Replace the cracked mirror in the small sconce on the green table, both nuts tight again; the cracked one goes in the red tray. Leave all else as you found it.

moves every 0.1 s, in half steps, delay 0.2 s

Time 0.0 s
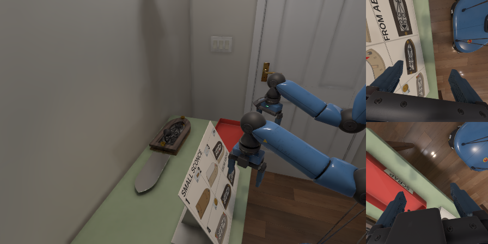C532 R597652478497600500556502417094e658617428 L549650391500600501578501438094e609608340

hold
R499498498501496502500 L498494510504504505500
R496498493504492505500 L494486524508508509500
R493496485508484509500 L486470546514516520500
R488492476513474515460 L480450569522526532500
R485488470514466520460 L482436586525534536500
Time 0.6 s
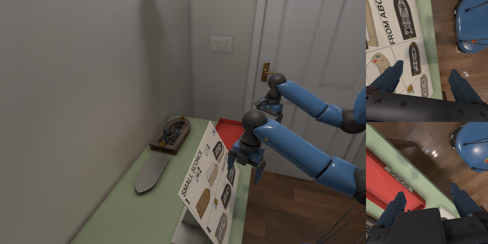C532 R596652477495600502560505420094e658617428 L548648395495600506575508435094e609608340

R486486465517462520460 L484424595525540539500
R485486463520462520460 L488418597522542539500
R483484462520460520500 L492416593517542538500
R482484460521456522500 L498416591510544536500
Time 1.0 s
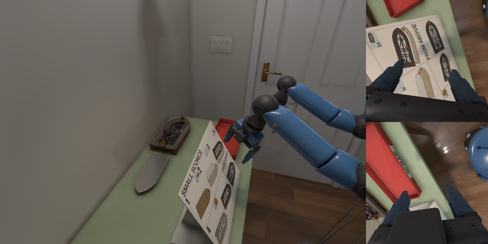C532 R593649470479597511577523440070e666619421 L543633414472592528549538422094e611608343

R482484457522454520500 L505416590503548531500
R484482453524454519500 L514416588496548529500
R487482451526452518500 L520416583489548528500
R490484451526452518500 L527418575485546523500
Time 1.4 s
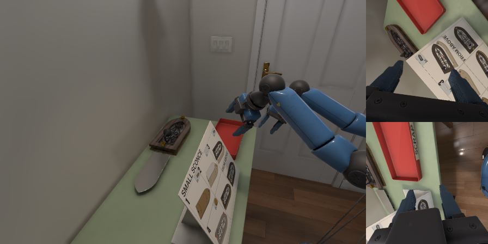C532 R589646461460590516586543474052e676619413 L543615434463582544508550414094e610604351

R490484454524456516500 L530420563483542520500
R493486461520466512500 L529434549485532513500
R495490473515476508500 L522454532489522509500
R497494484508486506500 L510476515494512505500
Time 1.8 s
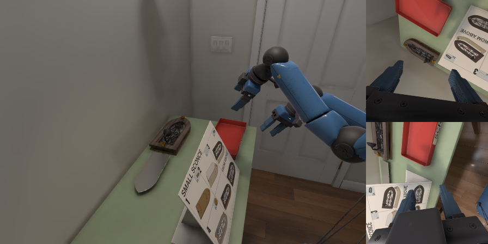C532 R587642450444581516583555513052e688618408 L549597450464581547471538412094e607594364

L504492505
hold
hold
hold
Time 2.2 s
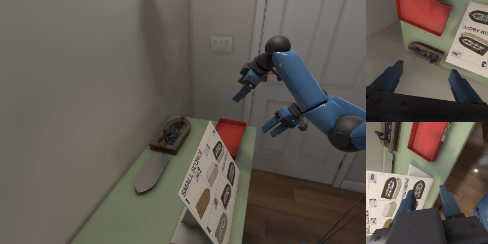C532 R587641447440578515579557523052e692617407 L551593453465582546463533413094e607589369

B501500500
B504498499
B508497499
B511495498
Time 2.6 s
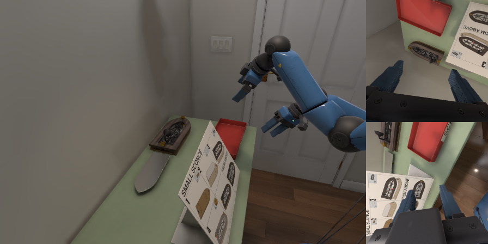C532 R587641447440578515579557523052e692617407 L551593453465582546463533413094e607589369

B515494498
B518492497
B522490496
B525489496
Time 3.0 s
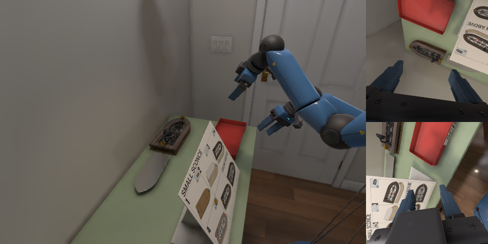C532 R582641452440578516579557522052e688617410 L547592457465581547462534414094e603589373

B527488496
B529487495
B532486495
B535486494
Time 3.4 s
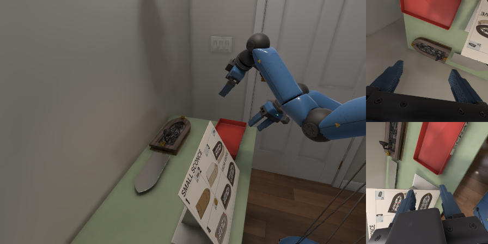C532 R574641461440578516580557521052e680617417 L539592467466582547461534414094e594589381

B536485494
B537484494
B537483494
B538483494
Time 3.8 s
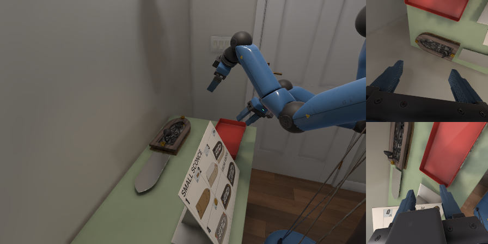C532 R563641474440578517580557519052e669617428 L528593480467582548460534415094e582589393

B538484494
B538484493
B538484493
B537484494
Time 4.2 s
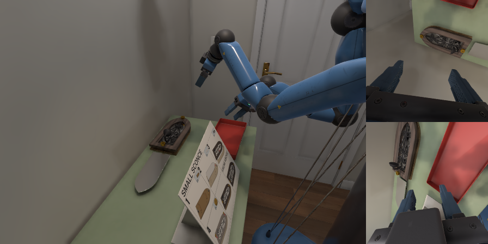C532 R552641488441578518580557518052e656617440 L517593496468582548458533416094e569589407

B535485495
B533485495
B531486495
B529487495
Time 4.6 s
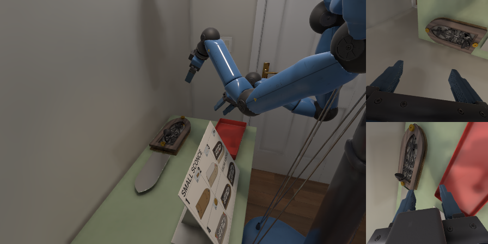C532 R541641502441578519581557516052e644617452 L506593510469582549457534416094e557589421

B527489495
B524490496
B520492497
B517493497
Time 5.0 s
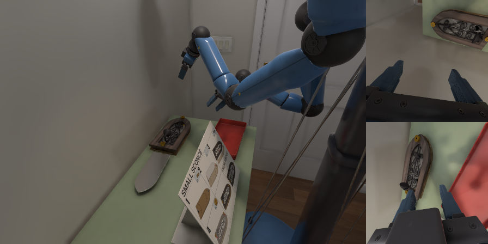C532 R533641513441578520581557515052e635617461 L498593521470582549455533417094e547589432

B514494498
B510495499
B506497499
hold
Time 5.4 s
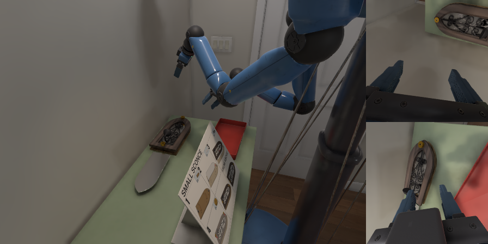C532 R528641519441578521581557515052e629617467 L493593527470582549455534417094e541589438

hold
hold
R501502499 L501502499
R500514500e500514500 L500514500e500514500
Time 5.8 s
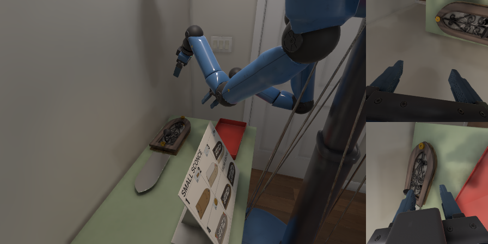C532 R527641520441578521581557515052e628617468 L493593528470582549455533417094e540589440

R499532501e500532500 L499532501e500532500
R499544501e500542500 L499546501e500542500
R500550500e501542499 L500552500e501546496
R501548499e501540499 L501546499e501544499
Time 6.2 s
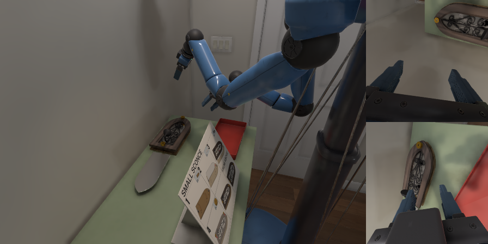C532 R527646519441578521581557515052e628620468 L493598528470582550455534417094e540593439

R501542499e500540500 L501542499e500542500
R500538500e500540500 L501538499e500540500
R500536500e499540501 L500536500e499538501
R500526500e496542501 L500526500e497534506
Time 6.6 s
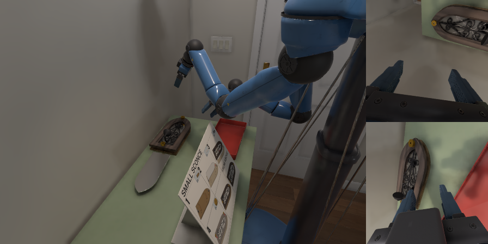C532 R527657519441578521581557515052e629629468 L493608528470582550455534417094e540602439

Re496526501 L500512500
hold
hold
R501502499
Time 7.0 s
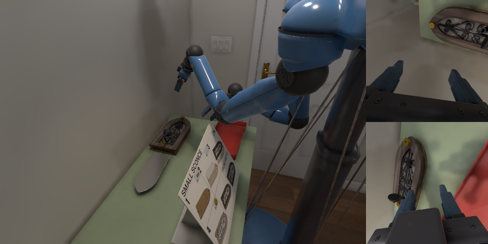C532 R527661520441578521581557515052e628637468 L493613528470582549455533417094e540609440

hold
E502502
E515519
E536545
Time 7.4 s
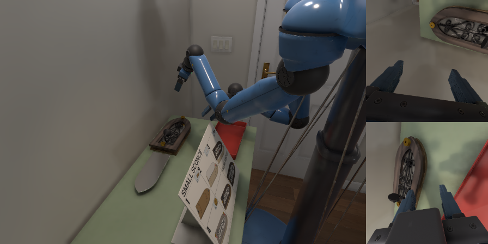C532 R527661519441578521581557515052e628637468 L493612528470582550455534417094e540609440

E554568
E557572
E542553
hold
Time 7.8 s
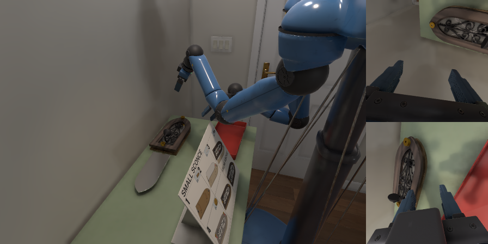C532 R527661519441578521581557515052e628637468 L493613528470582550455534417094e540609440

hold
hold
hold
hold
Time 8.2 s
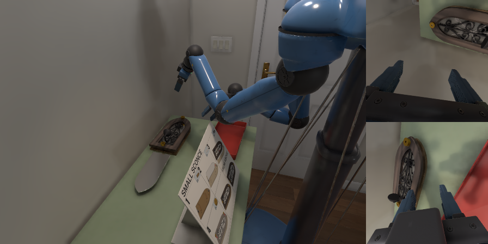C532 R527661520441578521581557515052e628637468 L493613528470582550455534417094e540609440

hold
R492496491503490501500
R484492477503476501500
R474486460505458501500
R467482445509442504500
R466478434511432507500
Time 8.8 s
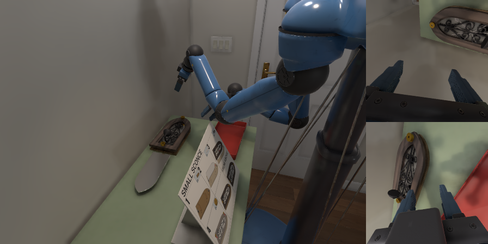C532 R526660517440578517579557522052e628637469 L493613528470582550455534417094e540609440

R470474430512428512500
R478474427513426513500
R487474427512426516500
R497480425508426518500
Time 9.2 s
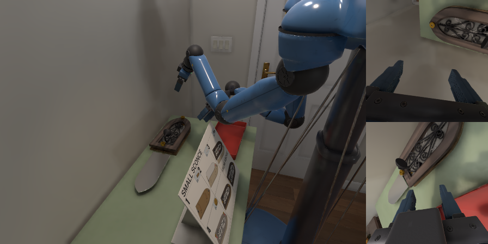C532 R519656503433574492555557561052e624638471 L493613528470582550455534417094e540609440

R507486426507428519500
R519492426505428520500
R530502424501430521500
R541512427496432521500
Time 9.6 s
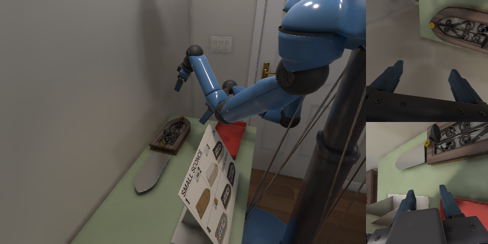C532 R517652489436568464513555582052e620639473 L493613528470582550455534417094e540609440

R552522427492432521500
R564532427487436522500
R572538429483440522500
R577538434477444520500
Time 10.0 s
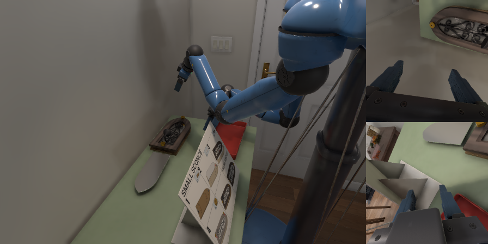C532 R525653473452559434461553575052e620639473 L493613528470582550455534417094e540609440

R573536443476452519500
R559528458480466514500
R540516474487480510500
R518508487494490506500
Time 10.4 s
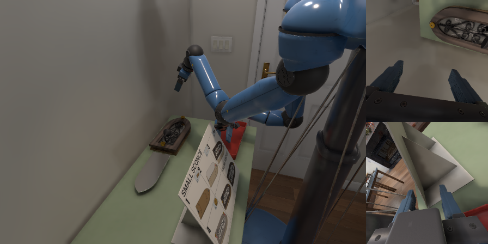C532 R542662457481539410423552538052e624638472 L493613528470582550455534417094e540609440

R504502495
R500500500
hold
R500500500
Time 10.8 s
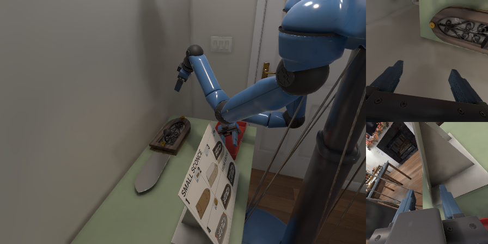C532 R548664453489533406417549527052e625638471 L493613528470582550455534417094e540609440

R499500494
R497500488
R495502480
R492502470499500498500
R490504464
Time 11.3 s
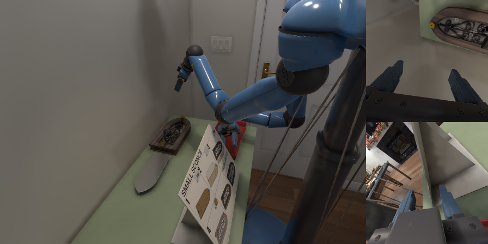C532 R547664452488533406418550527052e625638471 L493613528470582550455534417094e540609440

R491506461500502500500
R491506461
R493504465
R495504475
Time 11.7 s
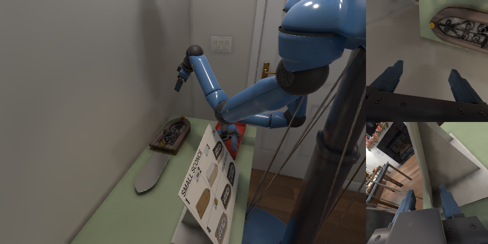C532 R545665444488533406418550528052e627638473 L493613528470582550455534417094e540609440

R496502486
R498500492
hold
R500500500
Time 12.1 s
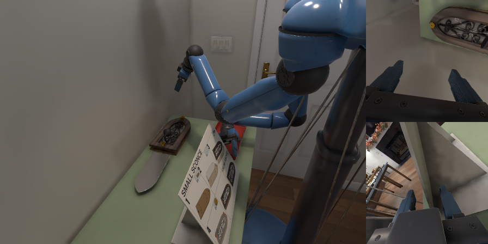C532 R544666438488533406418550528052e628638474 L493613528470582550455534417094e540609440

R500500500500500500460
R500500500500500500460
R500500500500500500460
R500500500500500500460
R500498500500500500468
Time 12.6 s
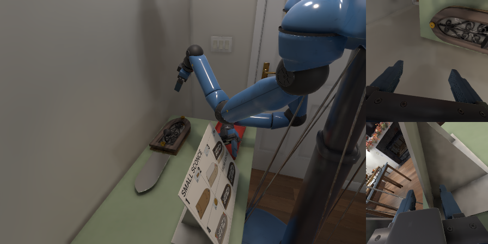C532 R544666438488533406418550528046e628638474 L493613528470582550455534417094e540609440

hold
R500500500
hold
hold
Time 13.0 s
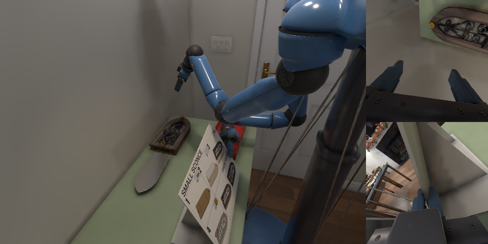C532 R544666438488532406418550528012e628638474 L493613528470582550455534417094e540609440

hold
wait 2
R500500496
R497500490
R492500479
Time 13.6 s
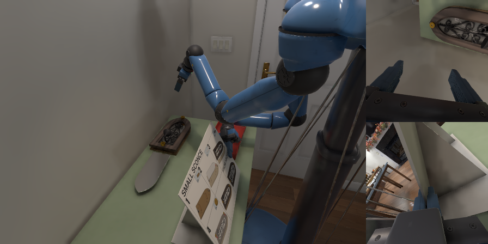C532 R544666438488533406418550528007e628638474 L493613528470582550455534417094e540609440

R490500467
R485500455
R482500446
R479500438
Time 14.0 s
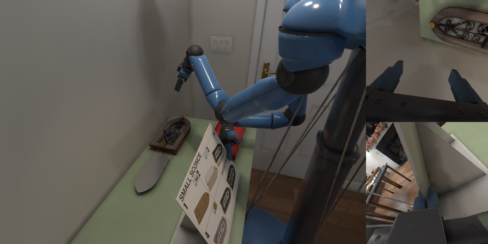C532 R542666432488533406418550528007e628638476 L493613528470582549455533417094e540609440

R479500433
R476500433
R477500434
R477500434
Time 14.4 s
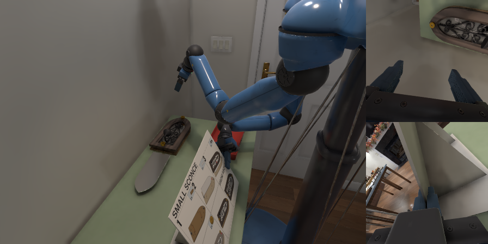C532 R537666419488532406418550528007e625638479 L493613528470582549455533417094e540609440

R479500433
R477500434
R478500436
R481500444
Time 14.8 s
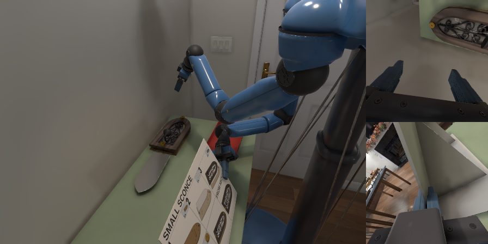C532 R533666404488532406418550528007e618639480 L493613528470582549455533417094e540609440

R484500454
R488500463
R490500471
R495500480
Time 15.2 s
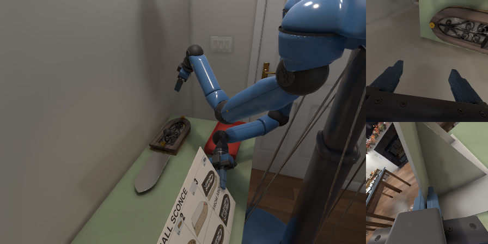C532 R528666392488532406418550528007e610639478 L493613528470582549455533417094e540609440

R496500486
hold
hold
hold
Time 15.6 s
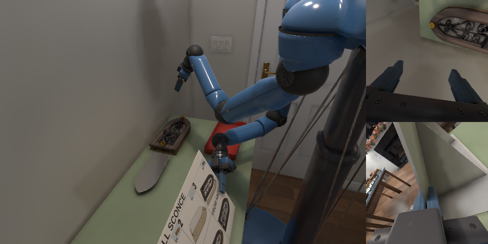C532 R527666388488532406418550528007e607639477 L493613528470582550455534417094e540609440

R500500500500500500535
hold
hold
hold
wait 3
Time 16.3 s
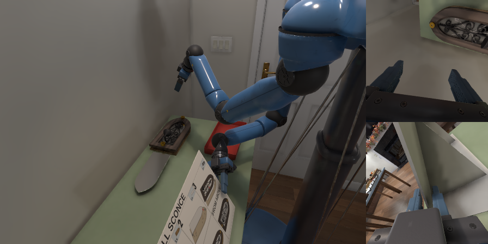C532 R527666388488533406418550528024e607639477 L493613528470582550455534417094e540609440

hold
R500498504
R504498514
R509496532
R513492550
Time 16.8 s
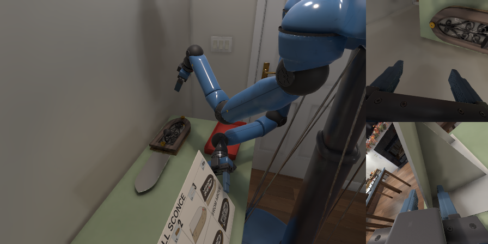C532 R527666388488532406418550528042e607639477 L493613528470582550455534417094e540609440

R505492567501504497500 L500502500498502501500
R490496578505512492500 L499508498496508505500
R470502587509522488500 L494514494492514507500
R451510599510534482500 L490520492489518509500
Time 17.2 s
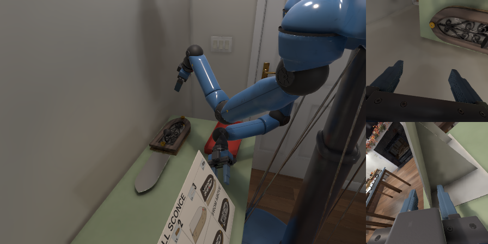C532 R529665399487533406419551529042e612639479 L493613528470582549454533418094e540609440

R440514607511542479500 L489524490487522510500
R441514612512546477500 L488526488487524513500
R444512617511548475500 L486524488487524513500
R449508621508550474500 L485524486487524513500
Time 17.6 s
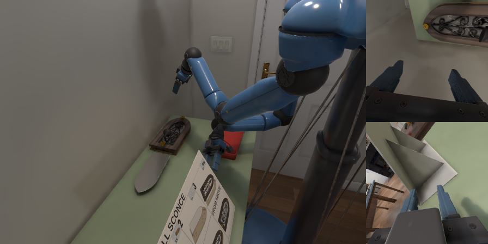C532 R519666421470542414435557550042e616639479 L491617527471583547441524422094e539610439

R455504624507550473500 L483526482487524513460
R461502626505550474500 L479526480486524511460
R466500627504552472500 L474524476486524511460
R469498628502552471500 L469524472486524511500
